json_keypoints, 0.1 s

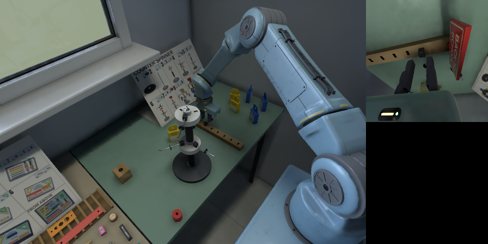R 597 -211 69, 0 2 -100, 100 0 0, 26. Base. Camera 126 354 738, 54 -49 -69, -73 -68 -8
{"arm": {"points": [596.3, -212.5, 188.9, 573.9, -210.7, 68.9, 619.6, -210.8, 69.0]}, "base": [0.0, 0.0, 0.000]}

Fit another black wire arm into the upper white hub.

{"arm": {"points": [596.4, -213.5, 174.6, 573.7, -209.6, 54.6, 619.4, -209.4, 54.7]}}
